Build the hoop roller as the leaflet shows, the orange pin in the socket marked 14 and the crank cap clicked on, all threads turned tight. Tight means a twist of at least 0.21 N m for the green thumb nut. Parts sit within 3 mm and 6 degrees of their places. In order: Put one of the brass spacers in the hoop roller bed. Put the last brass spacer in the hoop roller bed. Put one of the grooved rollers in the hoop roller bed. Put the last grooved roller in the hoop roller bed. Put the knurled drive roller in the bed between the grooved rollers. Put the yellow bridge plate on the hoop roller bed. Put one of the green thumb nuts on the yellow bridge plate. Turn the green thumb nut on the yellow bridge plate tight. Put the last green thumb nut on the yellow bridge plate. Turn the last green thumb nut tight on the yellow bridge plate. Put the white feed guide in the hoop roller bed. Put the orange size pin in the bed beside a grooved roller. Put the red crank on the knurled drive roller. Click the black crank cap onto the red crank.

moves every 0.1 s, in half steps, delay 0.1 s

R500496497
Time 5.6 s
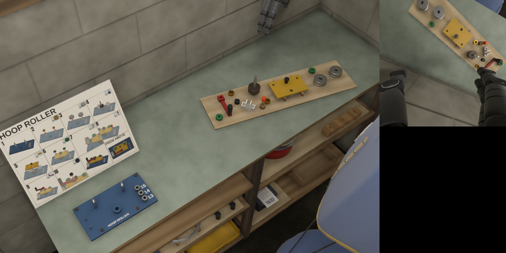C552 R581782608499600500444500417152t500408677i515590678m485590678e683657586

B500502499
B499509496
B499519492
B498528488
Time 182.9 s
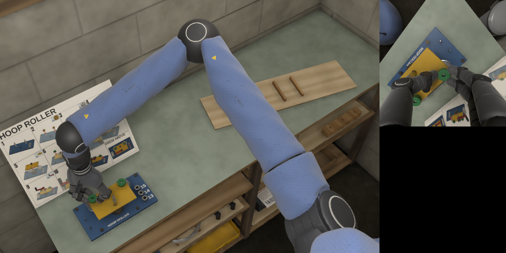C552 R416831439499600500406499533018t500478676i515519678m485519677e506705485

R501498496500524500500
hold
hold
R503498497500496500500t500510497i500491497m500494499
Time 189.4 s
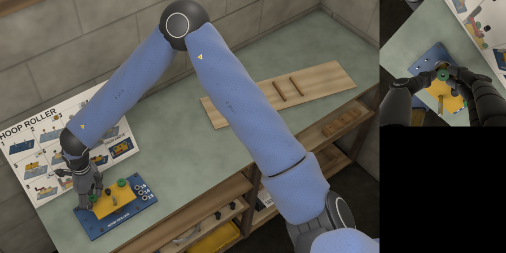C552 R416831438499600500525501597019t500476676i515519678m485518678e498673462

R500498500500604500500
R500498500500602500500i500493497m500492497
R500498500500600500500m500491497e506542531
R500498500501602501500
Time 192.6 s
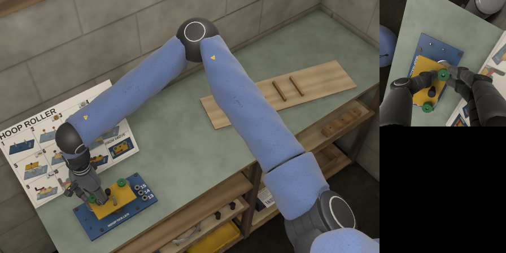C552 R416831439499600500418499557019t500477676i515520677m485518678e506704484

R503494500500440500500t500498500i500502500m500502500
R503494500500418500500t500497500i500503500m500503500
R501492499500406500500t500497500
R501492499500400500500t500499500
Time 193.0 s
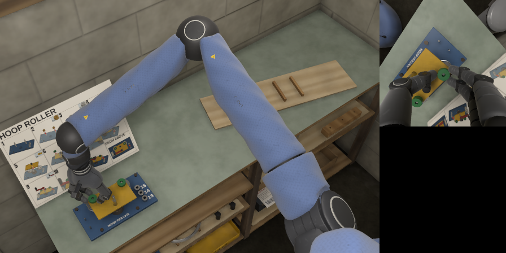C552 R416831439499600500402499522024t500475676i515522678m485521678e506701483

R501494499500398500500i500501499m500502499
R500494500500400500500i500501500m500503500e493486490
R500496500500398500500m500503500
R501498501500396500500i500501500
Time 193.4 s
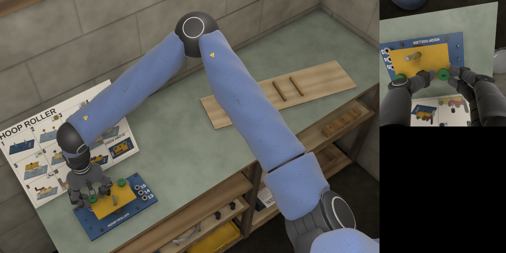C552 R416830439499600500413499452027t500474676i515524678m485523678e505696481

R500496500500398500500t500499500i500501500
R500494500500398500500
R500496497501398501500e489484483
R500496497501398501500i500501500
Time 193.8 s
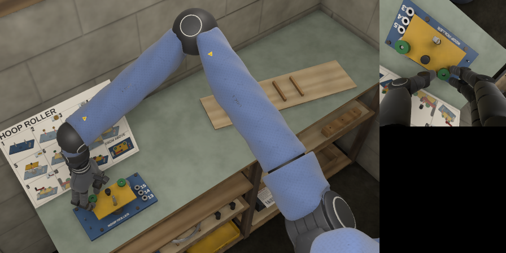C552 R416830439500600499469499405029t500473677i515525678m485525678e504690478

R501496499500398500500
R500496500500398500500
R501496499500400500500
R500496497500398500500
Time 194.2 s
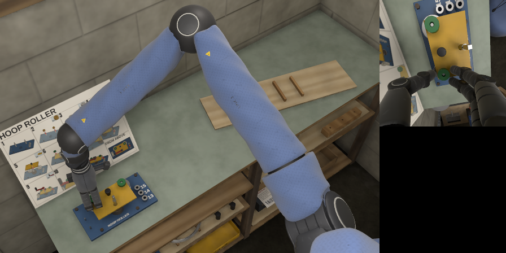C552 R415830439499600500541500409030t500473677i515526678m485525678e503685473

R500496497500398500500
R501496496501396501500e486478474
R501496496501394501500
R503496497500392500500
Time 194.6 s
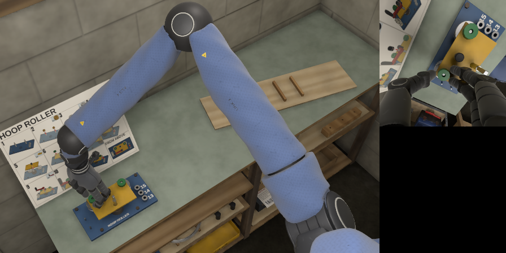C552 R415830439499600500595501469030t500473677i515526678m485525678e500677466

R503496497500392500500
R503496497500394500500
R503496497500394500500i500501501
R503496497500394500500
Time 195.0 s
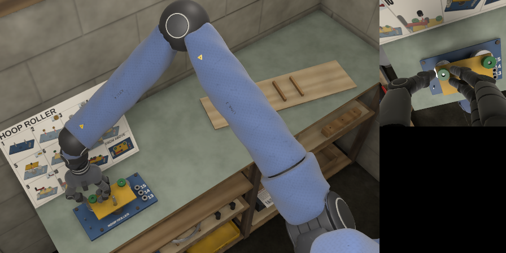C552 R415830439500600500593500536030t500473677i515525678m485525678e498671460

R503496497500394500500
R504496499500392500500
R504498499500394500500m500502501
R504500499499396501500m500501500e483490472
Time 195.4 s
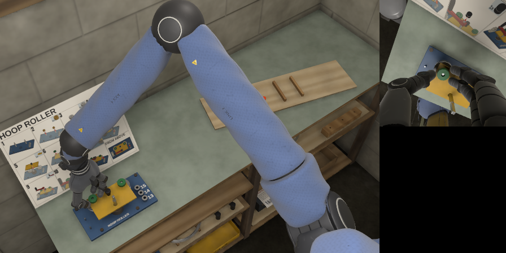C552 R415830438500600500541500591030t500473677i515526678m485525678e494665451

R503500497500402500500e497512511
R503500500500416500500e511538548
R503500500500446500500e510538547
hold
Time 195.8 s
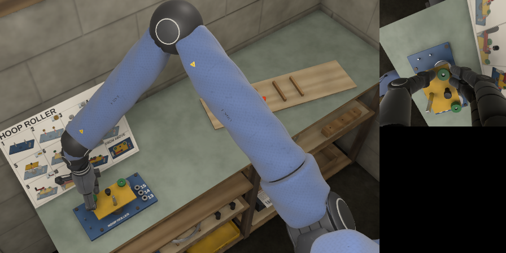C552 R416831438499600500473499596030t500473677i515526678m485526678e495665452

hold
hold
hold
hold
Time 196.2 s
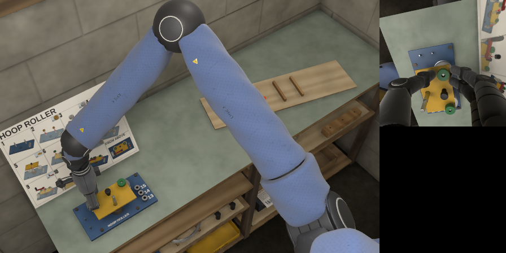C552 R416831438499600500464500593030t500473677i515526678m485526678e495667454

Rt500505500i500494500m500495500
hold
Rt500505500i500494499
Rt500499500i500494500m500495500
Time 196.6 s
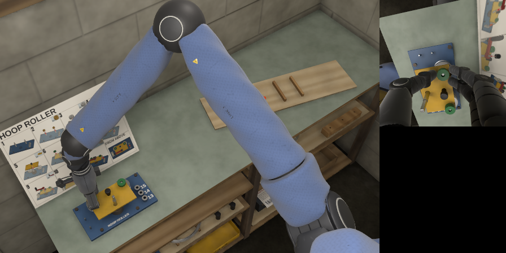C552 R416831438499600500464500593024t500476677i515522679m485522678e495667454

Ri500499500
Rm500499500
Rt500507498i500497498m500499499
Rt500511497i500493497m500495498
Rm500494498
Ri500493498
R501496499500512500500e501520518
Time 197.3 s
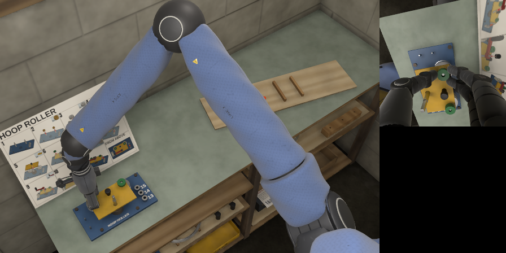C552 R416831438499600500464500593019t500477676i515519678m485519678e495667454

R501498499500538500500
R501498499500566500500
R501498499500590500500e508538540
R500498497500602500500t500510496i500492497m500493497
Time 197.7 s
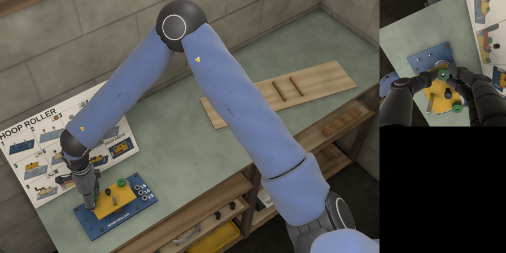C552 R416831438500600500489500599019t500477676i515519678m485519678e497670458

R500498500500604500500t500511496i500491497
R500498500500604500500
R500498500501602501500m500493498
R501500499501602501500
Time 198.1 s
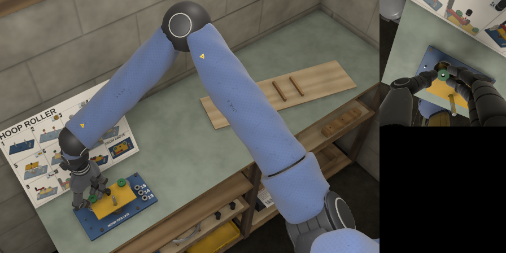C552 R415831438500600500559501581018t500477676i515519678m485518677e499677466

R500498500501604501500
R501498501499602501500e508542534
R501498501499604501500
R501498501500604500500
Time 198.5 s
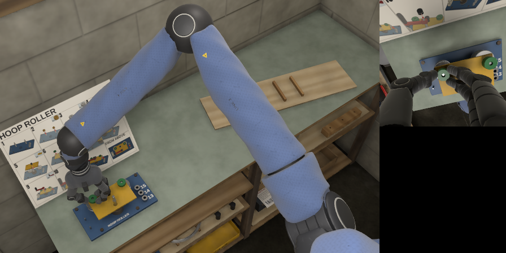C552 R415831439500600500598500520018t500477676i515518678m485519677e501683472

R503500500501604501500
R503498500501604501500e507538524
R504498501500604500500
R504498501500602500500
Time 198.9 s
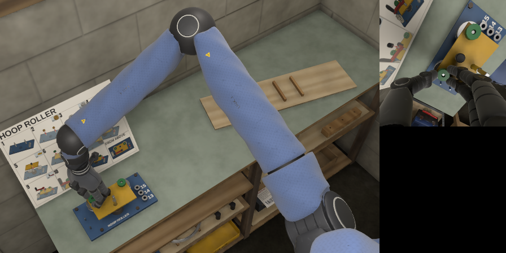C552 R415831439499600500585501448018t500478676i515519678m485519678e503690476

R504498499500602500500
R504500499500604500500
R504498499500604500500e503534517
R506498500500604500500
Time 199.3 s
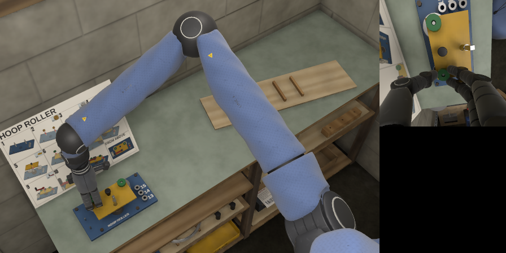C552 R415831439499600499528500404018t500478676i515519678m485519678e504695480

R506500497500602500500
R506498497501602499500
R506498497501600499500e500526511
R504500496500600500500
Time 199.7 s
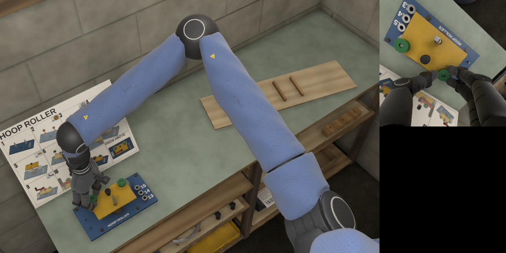C552 R416831439499600500455499411018t500478676i515519678m485519678e506700483

R504500496500598500500
R504498496500596500500
R504500496500600500500e496528507
R504500496500600500500
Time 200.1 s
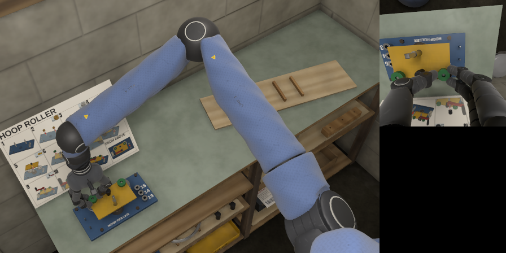C552 R416831439499600500408499462018t500478676i515519678m485519678e506704485

R503498494500598500500
R503500494500592500500e490498493
R501500496500588500500e490480487
R501498496500562500500
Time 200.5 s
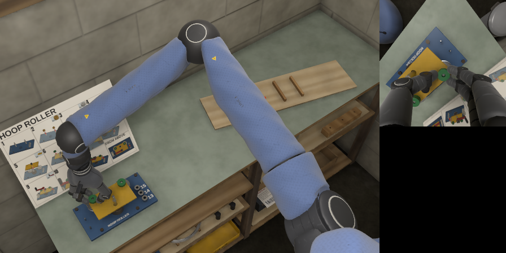C552 R416831439499600500408499539018t500478676i515519678m485519678e506704485

R503498497500528500500
hold
R503498497500500500500
hold
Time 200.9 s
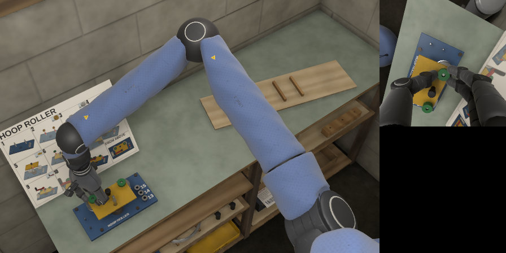C552 R416831439499600500418499557018t500478676i515519678m485519678e506704485

R503498497500498500500t500505499i500496499m500496499
R503498497500494500500t500499500i500501500m500501500
R501496499500476500500t500498500i500501500m500502500
R501496499500450500500t500497500i500502500m500503500
R501494499500424500500t500496500i500503500m500503500
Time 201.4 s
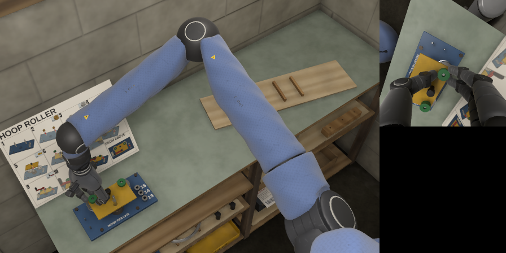C552 R416831439499600500412499548022t500476676i515521678m485521678e506703485

R501492499500408500500m500503500
R503492500500400500500t500500499
R501494499500400500500t500501500i500502500m500502500
R501496501501400499500t500500501i500502500m500502500
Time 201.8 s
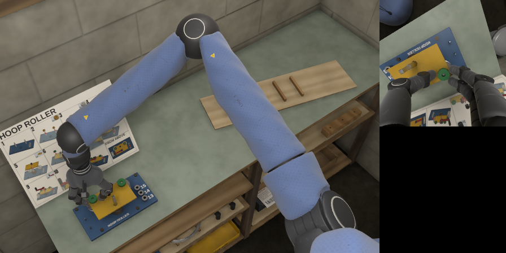C552 R416831439499600500401499484028t500474676i515524678m485524678e506699483

R500494500500398500500t500499501
R500496500500400500500t500499500
R501496499500400500500
R500496500501400501500
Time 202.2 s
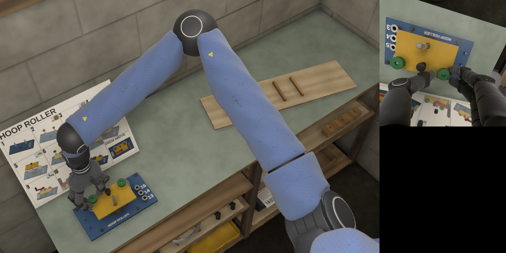C552 R416830439500600500445500417030t500473677i515526678m485525678e504692478

R500496500501400501500
R500496500500400500500
R501496499500398500500
R500496497500398500500
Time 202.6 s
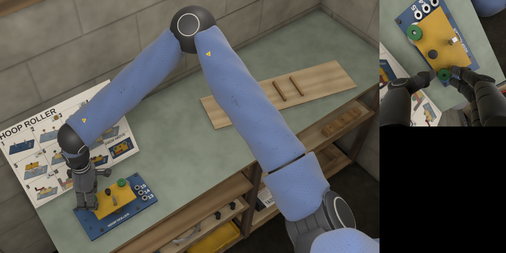C552 R416831440499600500506500400030t500473677i515526678m485526678e503687475

R500496497500398500500
R500494497500396500500
R503496497500396500500
R501496496501396501500
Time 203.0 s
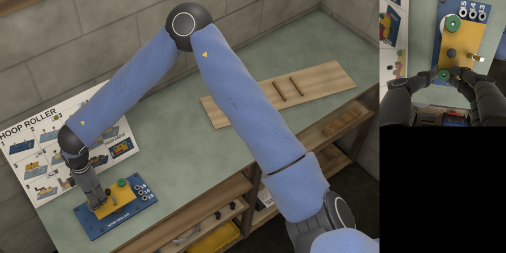C552 R415830439500600500572500431030t500473677i515526678m485526678e501680469

R500496497501396501500
R500496497500394500500
R503496497500396500500
R504496499500396500500
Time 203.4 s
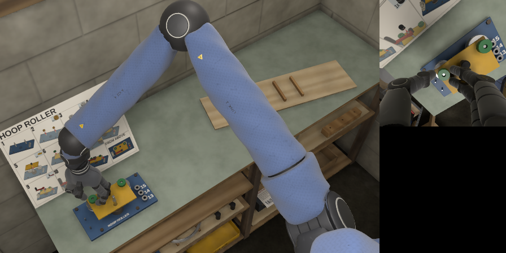C552 R415830439499600500600501509029t500473677i515524678m485526678e497671460

R504498499500394500500i500502500
R503496497500394500500
R503496497500394500500
R503496497500394500500
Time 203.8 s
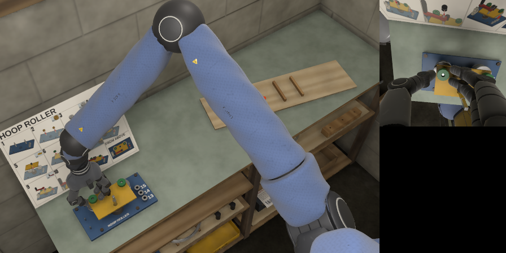C552 R415830438500600500573500569030t500473677i515526678m485524677e495667454

R504498499500396500500m500503501
R504498499499396501500e486490472
R504498499499398501500e492500489
R504500499500404500500e497516514
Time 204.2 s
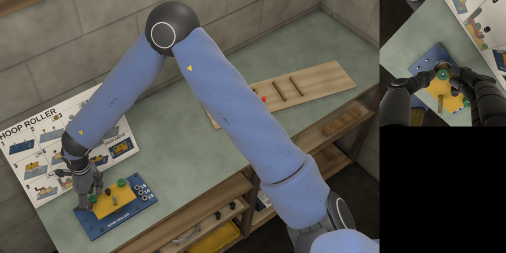C552 R416831439499600500506500600031t500473677i515526678m485526678e492661445

R503500497500408500500e508534545
R503502500500428500500e512540555
R503500500500462500500
hold
